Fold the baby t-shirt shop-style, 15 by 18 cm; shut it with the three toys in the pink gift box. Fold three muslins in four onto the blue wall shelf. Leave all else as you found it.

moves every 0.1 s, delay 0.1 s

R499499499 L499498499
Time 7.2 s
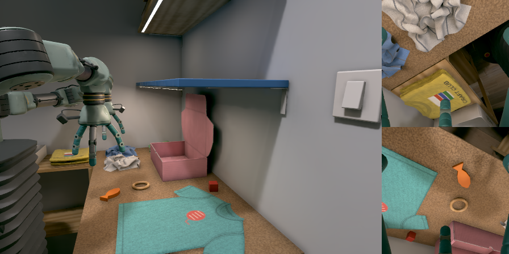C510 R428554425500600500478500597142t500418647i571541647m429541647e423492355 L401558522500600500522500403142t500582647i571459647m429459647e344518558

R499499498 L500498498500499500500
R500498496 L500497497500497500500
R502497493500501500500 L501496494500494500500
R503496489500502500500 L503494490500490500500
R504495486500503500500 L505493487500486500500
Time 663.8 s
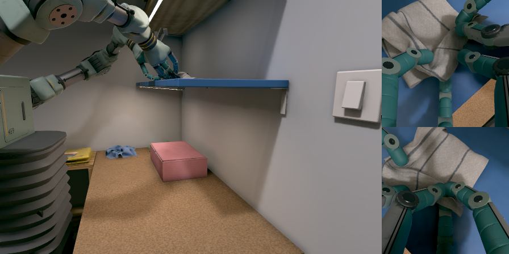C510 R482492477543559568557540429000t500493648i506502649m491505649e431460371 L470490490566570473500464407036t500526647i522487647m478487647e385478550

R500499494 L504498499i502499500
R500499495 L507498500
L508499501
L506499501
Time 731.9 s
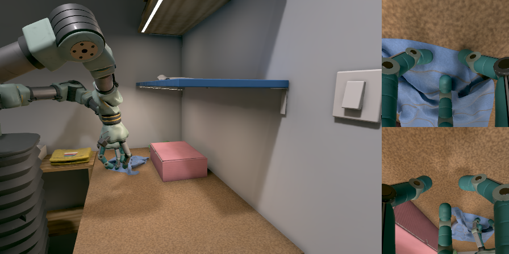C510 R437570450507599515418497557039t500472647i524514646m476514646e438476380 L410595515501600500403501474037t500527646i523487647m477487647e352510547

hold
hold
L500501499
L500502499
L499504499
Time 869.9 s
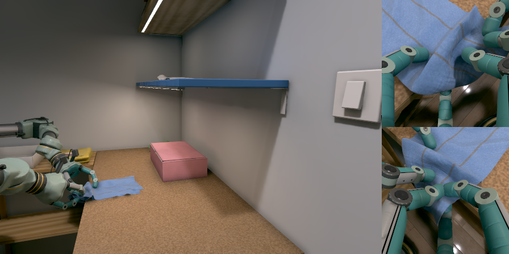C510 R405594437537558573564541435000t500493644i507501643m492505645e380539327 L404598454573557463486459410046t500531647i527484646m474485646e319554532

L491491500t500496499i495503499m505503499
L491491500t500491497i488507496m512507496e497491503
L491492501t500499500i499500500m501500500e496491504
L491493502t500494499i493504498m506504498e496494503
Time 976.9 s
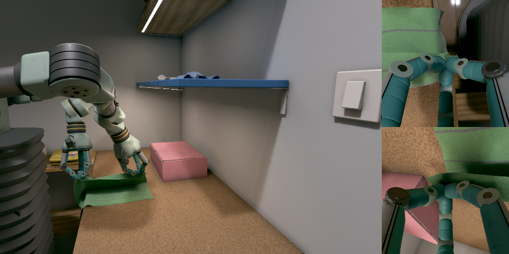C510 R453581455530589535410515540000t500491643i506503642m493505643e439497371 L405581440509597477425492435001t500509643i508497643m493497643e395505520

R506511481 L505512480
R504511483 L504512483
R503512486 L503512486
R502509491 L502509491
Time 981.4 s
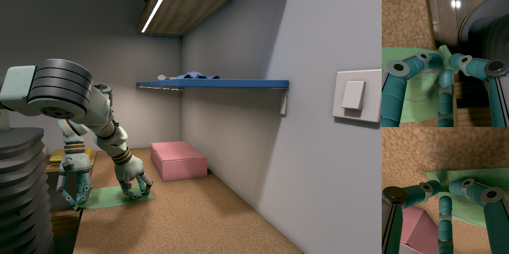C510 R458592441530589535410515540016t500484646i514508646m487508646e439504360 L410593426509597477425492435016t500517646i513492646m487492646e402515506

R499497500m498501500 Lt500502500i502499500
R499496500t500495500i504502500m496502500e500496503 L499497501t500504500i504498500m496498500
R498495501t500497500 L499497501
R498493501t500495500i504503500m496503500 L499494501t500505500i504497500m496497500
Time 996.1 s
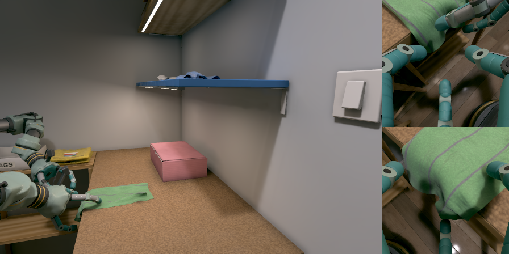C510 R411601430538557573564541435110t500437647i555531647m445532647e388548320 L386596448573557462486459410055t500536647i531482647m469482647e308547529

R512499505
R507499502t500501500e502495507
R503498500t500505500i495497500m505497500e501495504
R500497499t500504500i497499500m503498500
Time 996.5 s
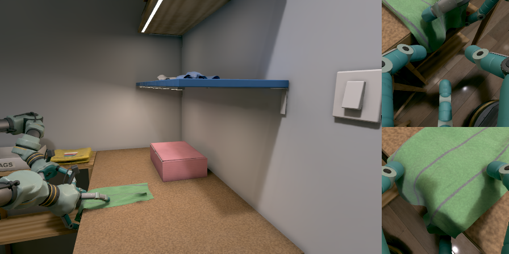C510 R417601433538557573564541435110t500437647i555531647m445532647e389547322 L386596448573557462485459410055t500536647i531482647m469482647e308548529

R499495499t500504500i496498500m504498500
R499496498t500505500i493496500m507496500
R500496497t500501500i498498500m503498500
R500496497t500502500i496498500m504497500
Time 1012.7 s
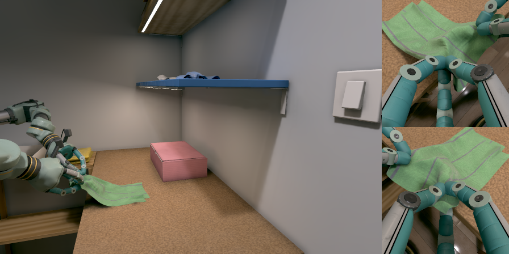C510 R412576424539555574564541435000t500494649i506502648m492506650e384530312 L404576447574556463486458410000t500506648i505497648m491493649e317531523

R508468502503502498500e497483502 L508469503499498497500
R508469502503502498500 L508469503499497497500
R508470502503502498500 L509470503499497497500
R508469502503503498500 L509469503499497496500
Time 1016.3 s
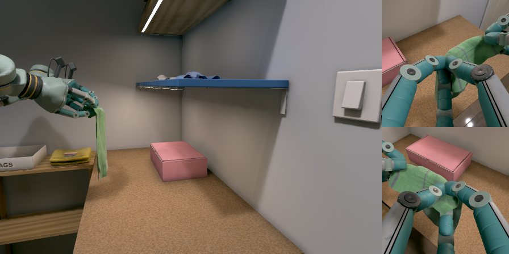C510 R424518428555536575559546434000t500494649i506502648m492506650e376504315 L417518451588537471490454412000t500506648i505497648m491493649e313506516

R498496499 L499497499
R498491499e501494501 L499491499e502495500
R499483500e501486501 L499483499e502487500
R499475500e501479502 L498476499e501479500
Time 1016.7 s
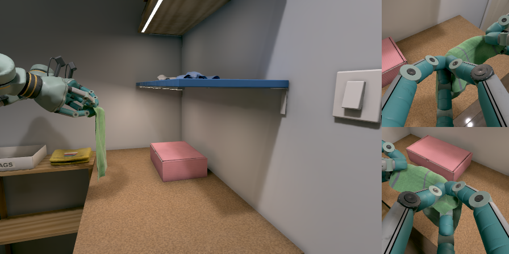C510 R424518428555536575559546434000t500494649i506502648m492506650e376503315 L417517451588537471490454412000t500506648i505497648m491493649e313505516

R499471500e500476502 L498471500e501476499
R498471500e500476502 L498471500e501476499
R499473500e501477502 L499473500e502477499
R499476499e501478501 L499476499e502478500
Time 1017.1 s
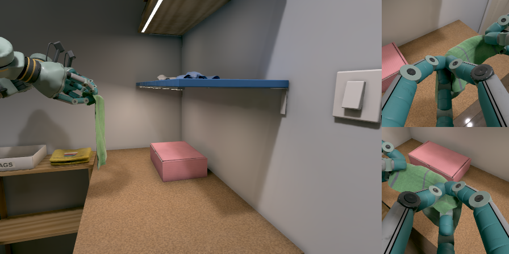C510 R424507428555536575559546434000t500494649i506502648m492506650e375494315 L416507451588537471490454412000t500506648i505497648m491493649e313496515

R499476499e501478501 L499477499e502478500
R499477499e501478501 L499477499e502479500
R499476500e502479502 L499477500e502479500
R499476500e502479502 L499475500e502479500
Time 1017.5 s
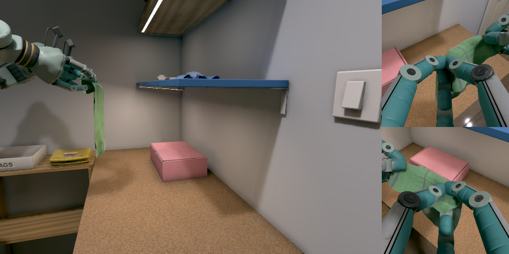C510 R424498428555536575559546434000t500494649i506502648m492506650e375485315 L417498451588537471490454412000t500506648i505497648m491493649e313487515

R498476500e502479501 L499477500e502479500
R498476500e501478501 L499476500e502479500
R498476499e501479501 L498477499e502479500
R499478499e502480501 L498477499e502479500
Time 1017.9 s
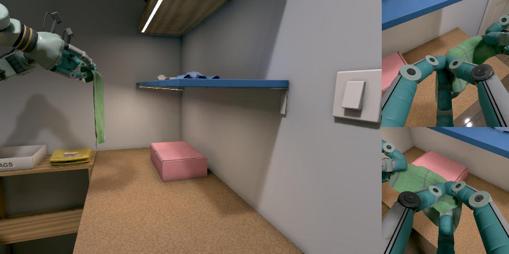C510 R424490428555536575559546434000t500494649i506502648m492506650e375476315 L417490451588537471490454412000t500506648i505497648m491493649e313478515

R499482500e503482501 L498482499e502481501
R499489500e503488501 L499489500e502489501
R499496500e502496501 Le502497501
Re501501501
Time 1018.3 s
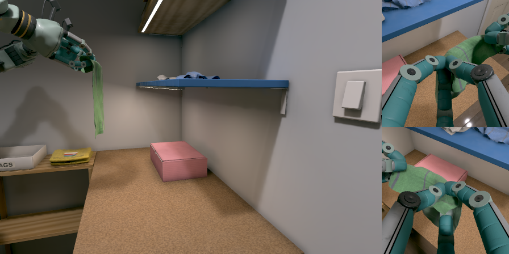C510 R424483428555536575559546434000t500494649i506502648m492506650e376468315 L416483451588537471490454412000t500506648i505497648m491493649e313471516

hold
hold
hold
hold
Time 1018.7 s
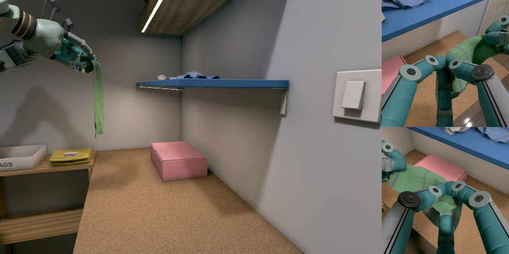C510 R424483428555536575559546434000t500494649i506502648m492506650e376468315 L417483451588537471490454412000t500506648i505497648m491493649e313471516

B501499500
B504494500
B510484500
L501499497500500500500 B518473500
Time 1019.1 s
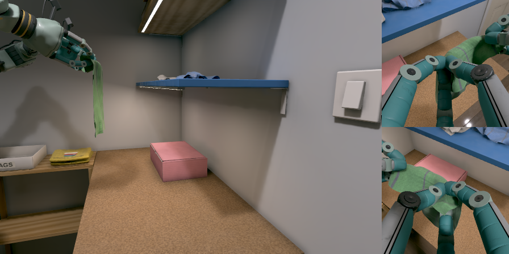C510 R425483427556536575560546434000t500494649i506502648m492506650e378468313 L418483450589536471490453412000t500506648i505497648m491493649e316471513

L504500493 B525464500
B530456500
B533450500
B535447500
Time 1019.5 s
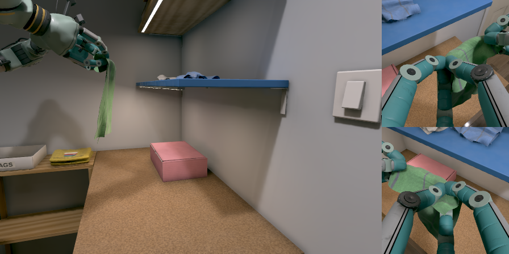C510 R442484414555536575559546434000t500494649i506502648m492506650e390469303 L434483437588537471490453412000t500506648i505497648m491493649e329471504

B536448500
B534450500
B531453500
B527459500
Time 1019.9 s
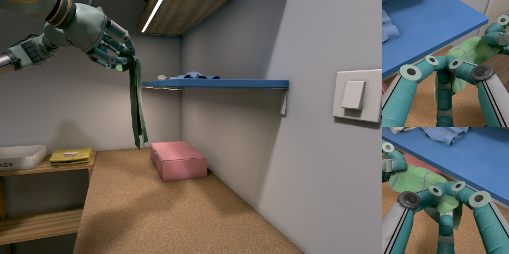C510 R463483397555536575559546434000t500494649i506502648m492506650e412468287 L456483421588537471490454412000t500506648i505497648m491493649e349471488

B522468500
B516477500
B509487500
B505496500
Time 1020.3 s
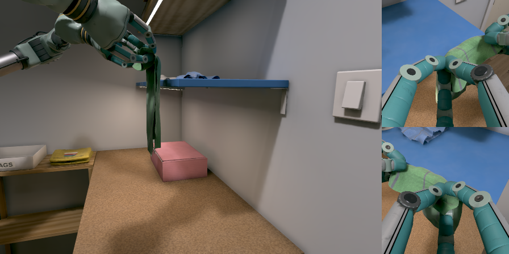C510 R476483387555536575559547434000t500494649i506502648m492506650e426468276 L468483411588537471491454412000t500506648i505497648m491493649e363471477

B510501500
B522501500
B533500500
B540500500
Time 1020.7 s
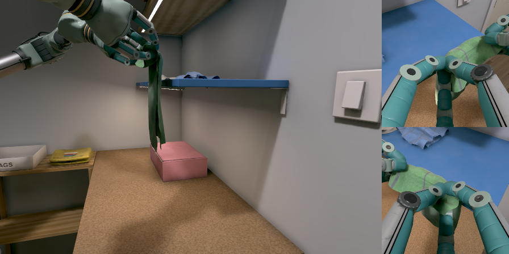C510 R481482391556536575560546434000t500494649i506502648m492506650e435468278 L473482414589536471490454412000t500506648i505497648m491493649e372471478

B544500500
B543500500
B537500501
B529500501
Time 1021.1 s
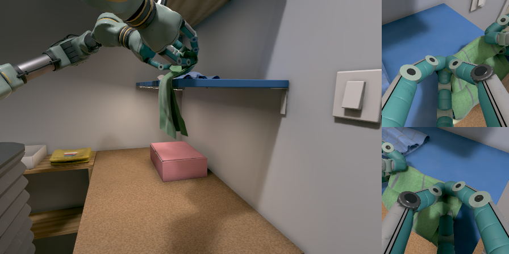C510 R500484396555536575559547434000t500494649i506502648m492506650e448469282 L493484419588537471491453412000t500506648i505497648m491493649e386471483

B518500500
hold
hold
hold
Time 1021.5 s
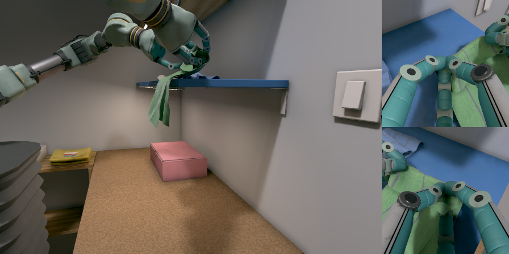C510 R504483398555536575559546434000t500494649i506502648m492506650e456468284 L497483421589536471490453412000t500506648i505497648m491493649e393470486

hold
hold
hold
hold
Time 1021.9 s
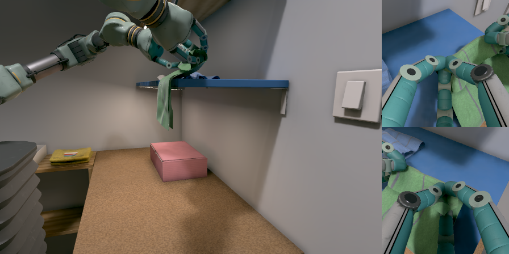C510 R504483398555536575559546434000t500494649i506502648m492506650e456468285 L497483421589536471490454412000t500506648i505497648m491493649e393471485

R497498499
hold
hold
hold
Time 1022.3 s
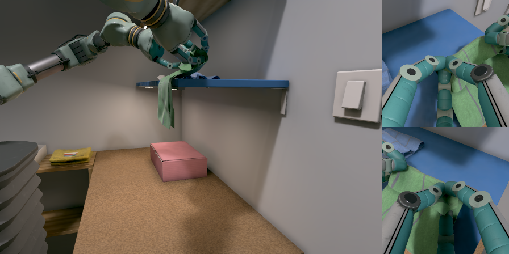C510 R504483397555536575559546434000t500494649i506502648m492506650e456468285 L497483421589536471490454412000t500506648i505497648m491493649e393471486

hold
hold
hold
hold
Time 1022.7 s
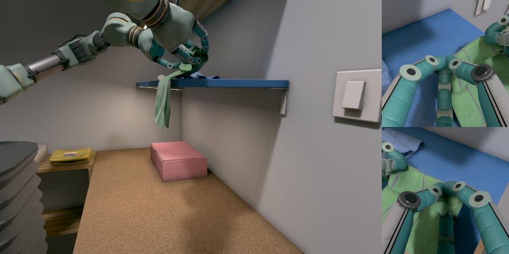C510 R505483398555536575559546434000t500494649i506502648m492506650e456468285 L497483421589536471490453412000t500506648i505497648m491493649e393471486

hold
hold
hold
hold
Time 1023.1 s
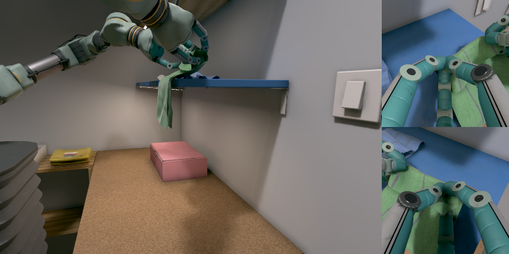C510 R504483398555536575559546434000t500494649i506502648m492506650e456468285 L497483421589536471490454412000t500506648i505497648m491493649e393471486

hold
hold
hold
hold
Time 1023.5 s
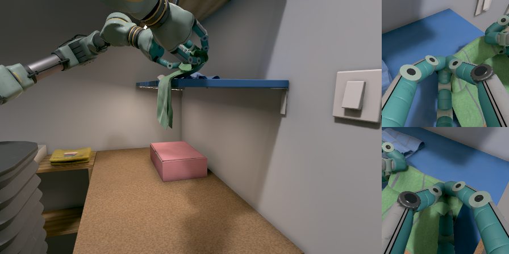C510 R504483398555536575559546434000t500494649i506502648m492506650e456468285 L497483421589536471490454412000t500506648i505497648m491493649e393471486

hold
hold
hold
hold
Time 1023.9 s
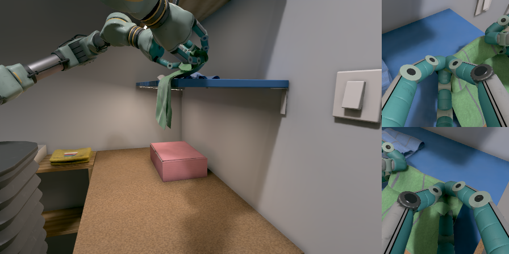C510 R504483398555536575559546434000t500494649i506502648m492506650e456468285 L497483421589536471490454412000t500506648i505497648m491493649e393471486

R500498500 L500498500
R503498501 L503498501
R507498503 L507498502
R511498504499501500500 L511498503500499500500
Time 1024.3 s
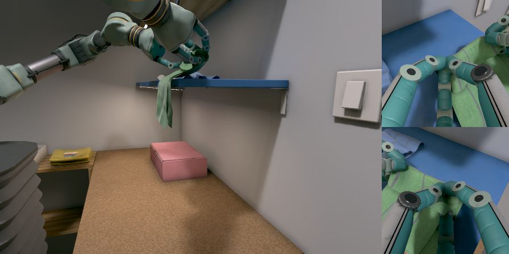C510 R505483398555536575559546434000t500494649i506502648m492506650e456468285 L498483421589536471490454412000t500506648i505497648m491493649e394471485

R515497505499501501500 L515498504500499501500
R517498506 L518498505
R519498506500501501500 L519499505
R519498506 L519499505500499500500
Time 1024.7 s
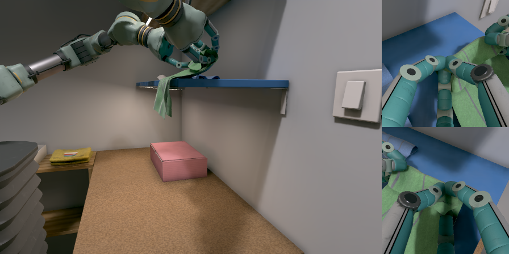C510 R512483400555537574558546433000t500494649i506502648m492506650e458468289 L504482423588537472492453412000t500506648i505497648m491493649e397471483

R518499506 L518499506
R518500506501501499500 L518500506500499499500
R518502505 L518502506
R518502506501501499500 L518503505500499499500
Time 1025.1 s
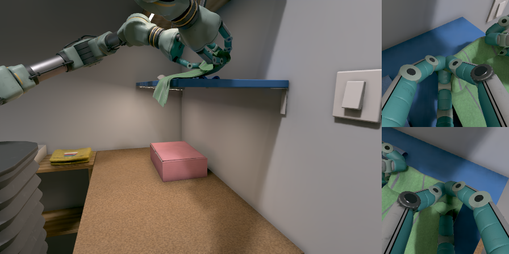C510 R519483402556537574557547433000t500494649i506502648m492506650e460470293 L512483425589537473492453412000t500506648i505497648m491493649e401472481

R518503506 L518502506500499499500
R518502506501501499500 L518502506500499498500
R518501506501502499500 L518502506500499498500
R518502506501502499500 L518502505
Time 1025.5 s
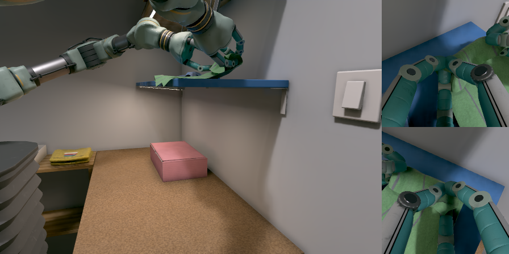C510 R528484405558536573557547432000t500494649i506502648m492506650e463473299 L521485428590536474493453412000t500506648i505497648m491493649e407476477

R518501506 L518501506500499499500
R518501506501501499500 L518500505499498499500
R518500506501501499500 L518500506
R517499506501502499500 L517499505500498499500
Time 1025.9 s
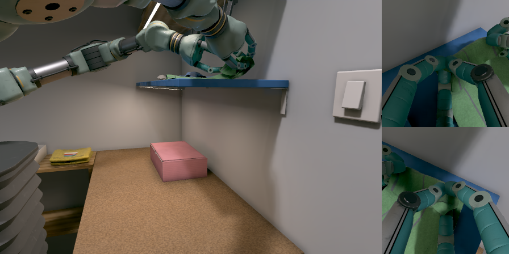C510 R535485407559535573556547432000t500494649i506502648m492506650e464475303 L527485430590535475494453412000t500506648i505497648m491493649e410477475

R516499505 L516498506
R513498505 L513498504500499499500
R509498503 L509499503
R505499502500501500500 L505499501500499499500
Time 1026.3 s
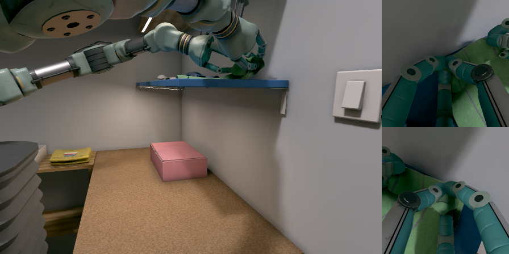C510 R541485409560534572556547432000t500494649i506502648m492506650e465477309 L534485432591534476495453412000t500506648i505497648m491493649e414479471

hold
L499498500
hold
hold
hold
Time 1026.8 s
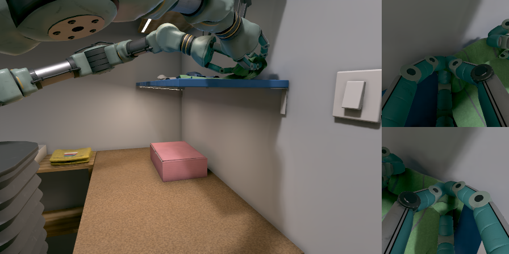C510 R543485410561534572555547431000t500494649i506502648m492506650e466477311 L535485433591534477495453412000t500506648i505497648m491493649e416480469

R497498499 L497498499500500501500
R495497499 L495498498
R491496497500499500500 L491496497500501501500
R487496496499499500500 L488495496
R484495494499499501500e497493493 L485494496501502501500
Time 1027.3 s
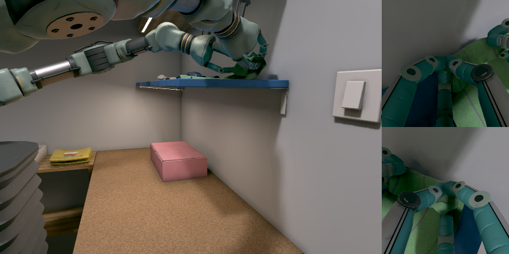C510 R541485410560534572555547431000t500494649i506502648m492506650e465477310 L534485432591535477495453412000t500506648i505497648m491493649e415479470

R482494494498499501500 L483494494501502502500
R481493494498498502500 L482495495501501503500
R481495494497498502500 L483495495501501503500
R481495494497499503500 L483496495501501504500
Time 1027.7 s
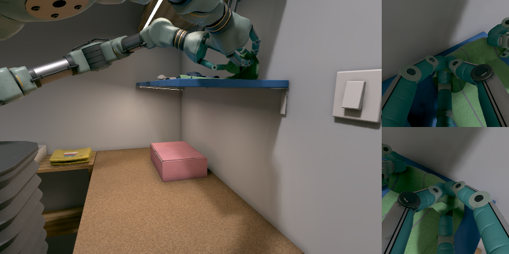C510 R536483407559537572556546431000t500494649i506502648m492506650e464473305 L529483431590537475495454412000t500506648i505497648m491493649e412476472

R481496494497499503500 L483495494501502504500
R480495494496498503500 L483495494501502504500
R481495494496498503500 L483495494501502504500
R481495494496498503500 L483496494501502505500e495490499
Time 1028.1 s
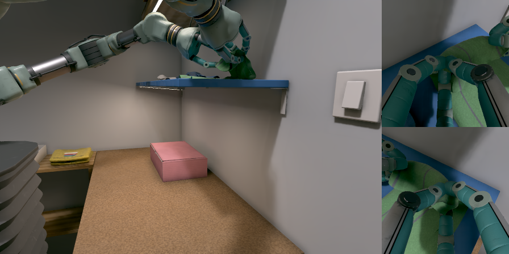C510 R529482405556542572555546430000t500494649i506502648m492506650e462470302 L523482429587542474495455411000t500506648i505497648m491493649e409473474

R481497494496498503500 L483496494502502505500e495490498
R481498494496498503500 L483497495502502505500
R481498494496498503500 L483499494502502505500
R482501495496498503500 L483501495501501505500
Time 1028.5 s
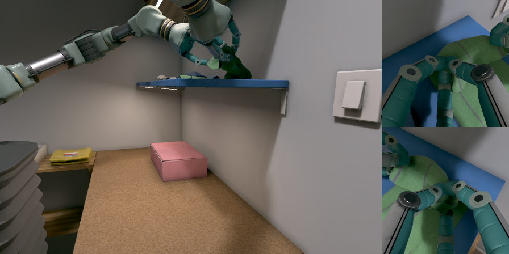C510 R522481403552548571555544429000t500494649i506502648m492506650e459467299 L517481427584548473496456410000t500506648i505497648m491493649e406469474

R482502495496499503500 L484502495501501505500
R483504495496499503500 L485504495501501505500
R485504495496499502500 L487504496501501504500
R489504497 L490503496501501503500
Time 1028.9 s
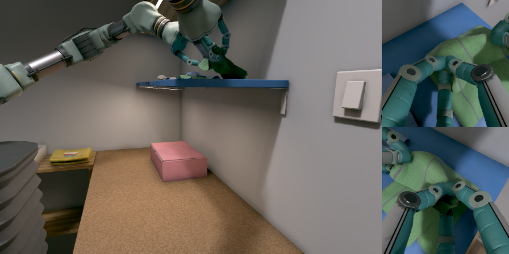C510 R516482401549553569555543428000t500494649i506502648m492506650e458464297 L511482425580553472497458410000t500506648i505497648m491493649e403467475

R493502498498500501500 L493502497
L496500498501500501500
hold
hold
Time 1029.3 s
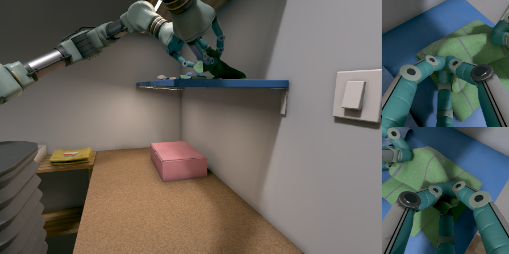C510 R513484400548556568555541427000t500494649i506502648m492506650e457464296 L508484424578556472498458409000t500506648i505497648m491493649e402466475

hold
R496499499 L497499499
R494499499 L494500499
R491500498 L491500498
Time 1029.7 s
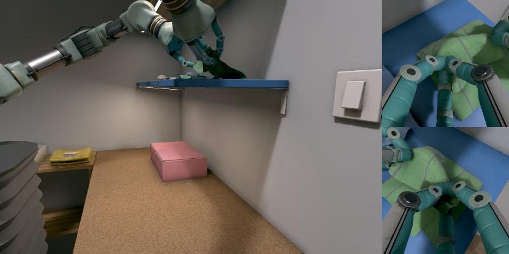C510 R512484400548556568555541427000t500494649i506502648m492506650e457464296 L508484424578556473498459409000t500506648i505497648m491493649e402466475

R489500497499500501500 L489501498500500501500
R488501497 L488501498501500502500
R488502497498500501500 L487502498
R488504497498500501500 L487503498501500502500
